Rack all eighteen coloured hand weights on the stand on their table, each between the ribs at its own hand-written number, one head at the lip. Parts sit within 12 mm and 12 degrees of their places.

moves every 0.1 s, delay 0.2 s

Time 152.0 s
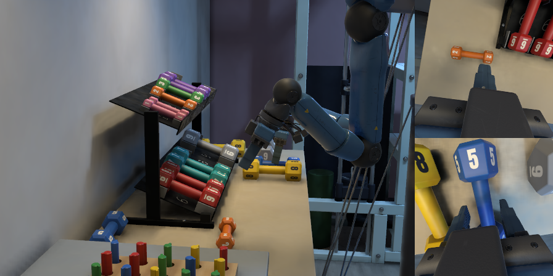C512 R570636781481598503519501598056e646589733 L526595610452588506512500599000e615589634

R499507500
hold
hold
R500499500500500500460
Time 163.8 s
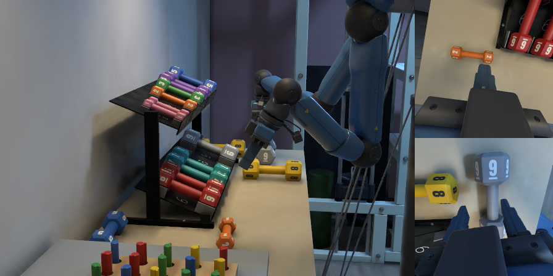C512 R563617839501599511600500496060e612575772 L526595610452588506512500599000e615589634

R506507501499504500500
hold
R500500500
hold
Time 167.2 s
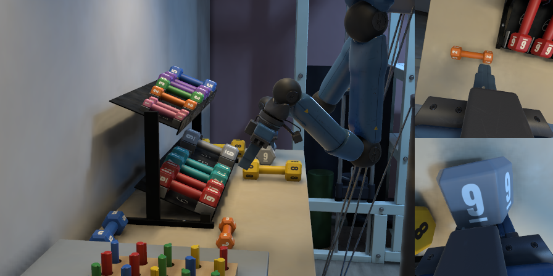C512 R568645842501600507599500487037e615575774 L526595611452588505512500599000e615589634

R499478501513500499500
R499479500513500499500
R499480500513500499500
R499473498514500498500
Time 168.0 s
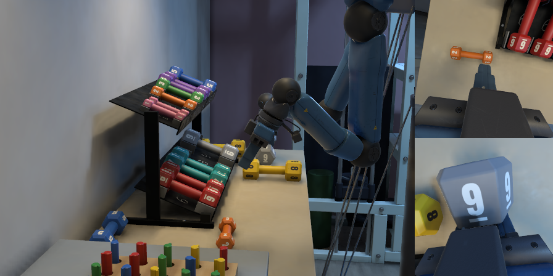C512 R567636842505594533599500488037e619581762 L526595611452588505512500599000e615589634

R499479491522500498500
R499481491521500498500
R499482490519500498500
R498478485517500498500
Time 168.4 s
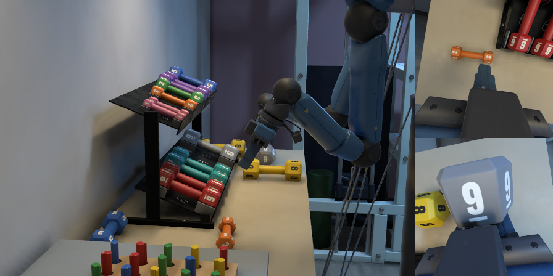C512 R567628838508583556599500487038e623585753 L526595611452588505512500599000e615589634

R498474479516500498500
R497470474512500499500
R497468472508500499500
R497466479505500500500
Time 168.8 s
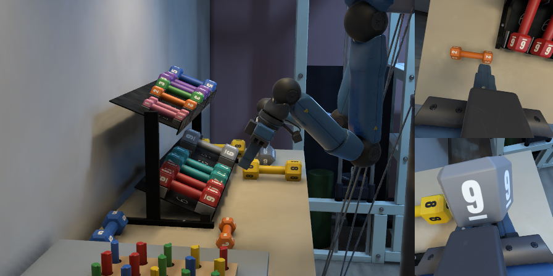C512 R566621833510566575599500487038e628587745 L526595611452588505512500599000e615589634

R499466488502500501500
R498468493499499501500
R498469494499498501500
R494473494499495502500
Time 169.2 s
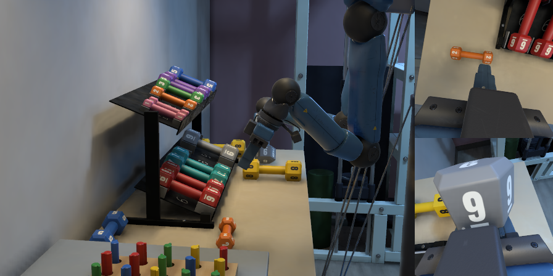C512 R565612825510558581599499488037e630588741 L526595611452588505512500599000e614589634

R491477492498491502500
R488481490498487501500
R485481489499484501500
R484481489498482501500
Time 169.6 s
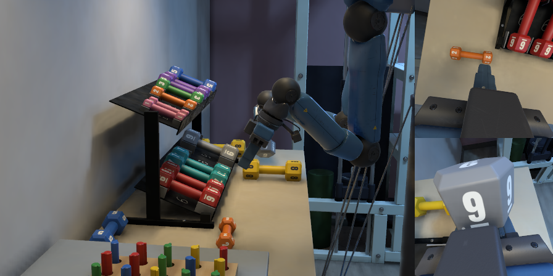C512 R562606824503558581600499496037e631588741 L526595611452588505512500599000e615589634

R483482488498482501500
R483482488498482502500
R483482487498482502500
R484481487498482501500
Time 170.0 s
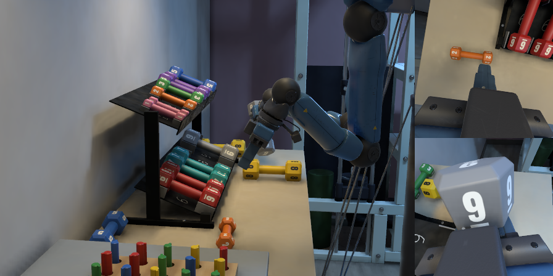C512 R555604822482558580597498523037e635589739 L526595611452588505512500599000e615589634

R483480486498481501500
R483480487499481501500
R484480486499482501500
R484480486498482500500
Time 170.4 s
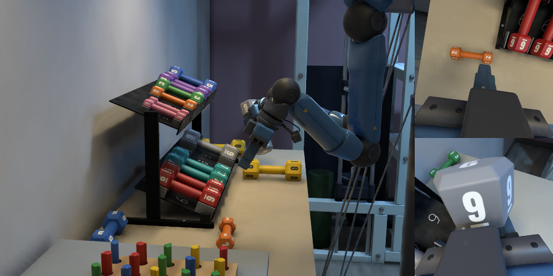C512 R546602818460558570586499550037e638589738 L526595611452588505512500599000e615589634

R484480486498481500500
R484479486498481501500
R485480486498482501500
R485479486499482500500
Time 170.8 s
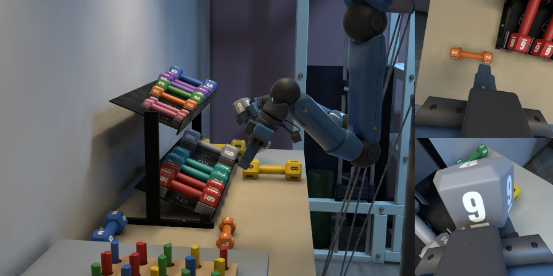C512 R538601814441558556568499573037e637589739 L526595611452588505512500599000e615589634

R485480486499481500500
R486479486499481500500
R487479486499482499500
R489480487498484499500
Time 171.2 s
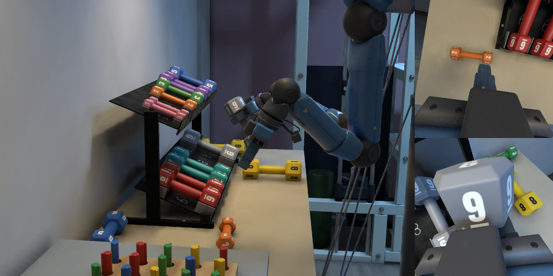C512 R530599810427558537545499590037e634589742 L526595611452588505512500599000e615589634

R490480488499486499500
R494482491499489499500
R498482493499493499500
R502483495500497499500
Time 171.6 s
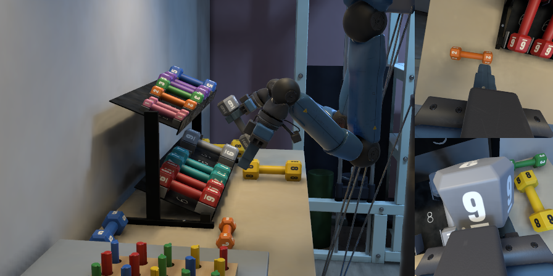C512 R523597805420558517521500598037e629587746 L526595611452588505512500599000e615589634

hold
hold
R504484497500500497500
hold
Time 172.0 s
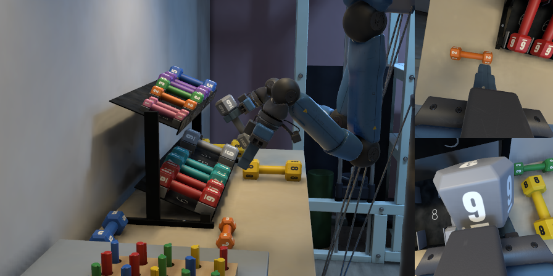C512 R521597804419557512514500599037e628587748 L526595611452588505512500599000e615589634

hold
R504485498501500498500
R505485498500500497500
R501486498
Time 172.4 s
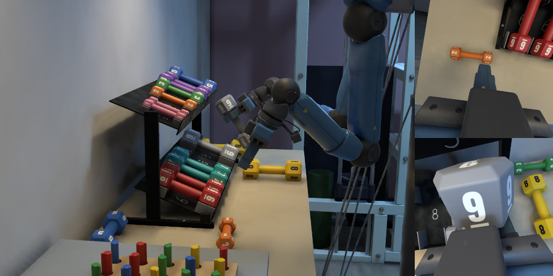C512 R521596804420558511514501599037e627587748 L526595611452588505512500599000e615589634

R494487499501500498500
R486492500
R480497501501500497500
R477502501501500496500
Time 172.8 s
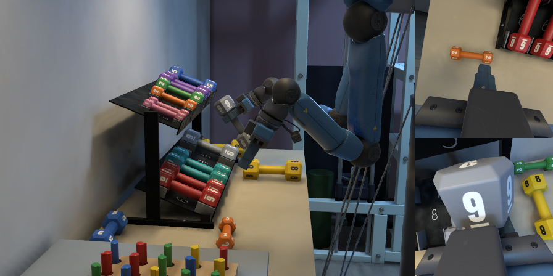C512 R519597804420559511514501599037e626586749 L526595611452588505512500599000e615589634

R477504502501500495500
R481505502500500492500
R485505502499500489500
R488503501499500487500
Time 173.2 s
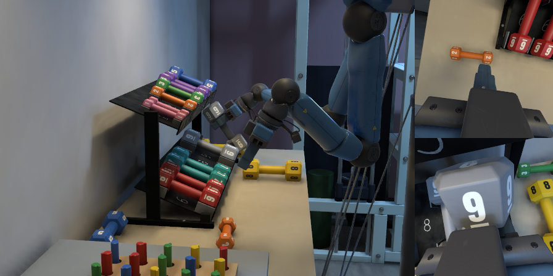C512 R507605806422561511514500599037e618584753 L526596611453588505512500599000e615589634

R491504500499500487500
R493508500499500489500
R494511501498500490500
R495510501498501491500
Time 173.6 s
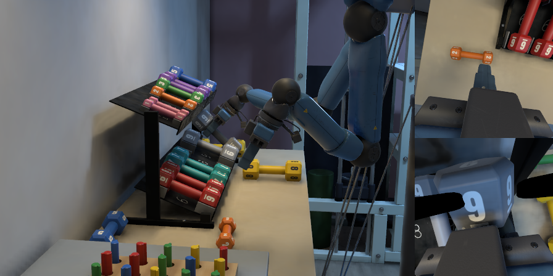C512 R500613807434575510515499599037e606578758 L526595611452588505512500599000e615589634

R498507500499500493500
R500503499499500496500
R501499500500500498500
R500496499500500500500
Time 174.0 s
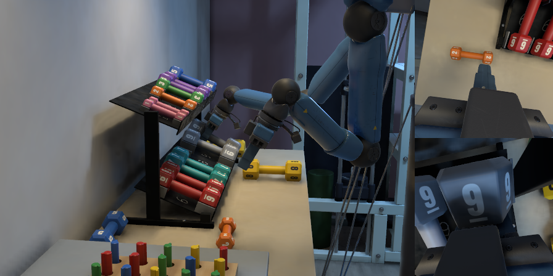C512 R497621807449586508515499599038e597571762 L526596611452588505512500599000e615589634

R499495500500500501500
R499494500500500501500
R500492499
hold
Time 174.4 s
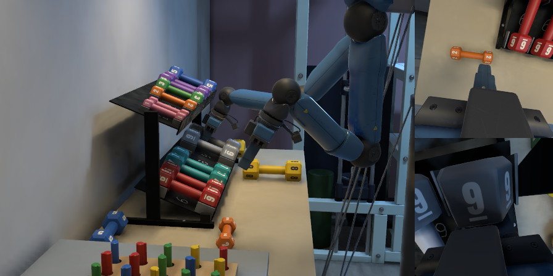C512 R497625807455589507515499599037e593568763 L526596611452588505512500599000e615589634

hold
R498501500501500507513
hold
hold
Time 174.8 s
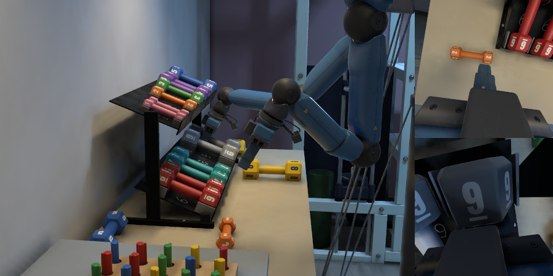C512 R497625808456590507515499599037e592568764 L526595611452588505512500599000e615589634

hold
hold
hold
hold
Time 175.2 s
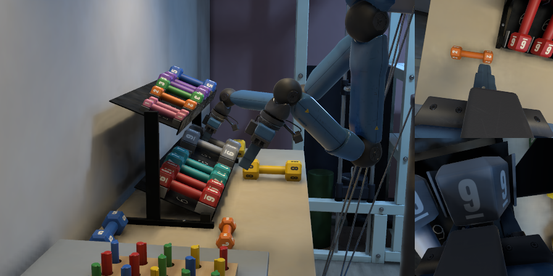C512 R497625808452588508515499599050e594568764 L527595611452588506512500599000e615589634

hold
R499501497
hold
hold
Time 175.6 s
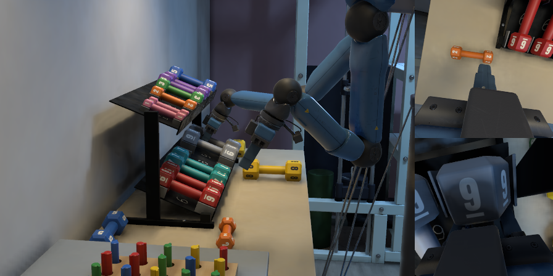C512 R496625808451587508515499599050e594569763 L527595611452588505512500599000e615589634

R502495496
R506489496
R511480496
R517472496499500501508
R525472497499502499500
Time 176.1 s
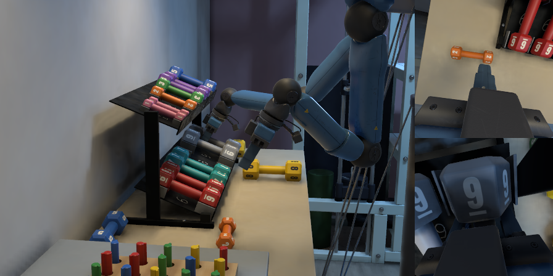C512 R497624808452587508515499599051e595570763 L526595611452588505511500599000e615589634

R534479500499504496500
R544490506498506492500
R549495514497509489500
R549499523495510487500
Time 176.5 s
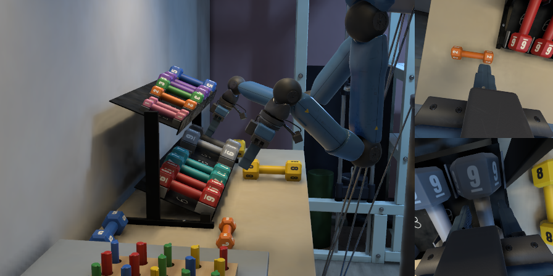C512 R506611807453588509518499598051e601574761 L527595610452588506511500599000e615589634

R548501529495510486500
R546505531494510486500
R545509531494510486500
R543513529494509487500
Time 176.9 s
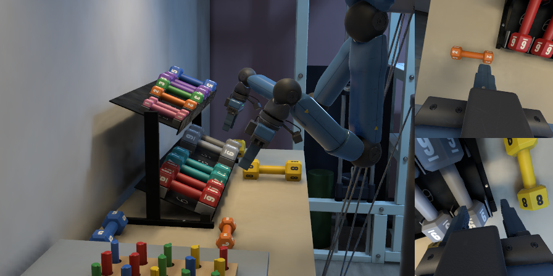C512 R526608817469595510531500595059e605575764 L526595610452588506512500599000e615589634

R538514526495509489500
R529511519496507491500
R520506513497504494500
R510503506499502497500
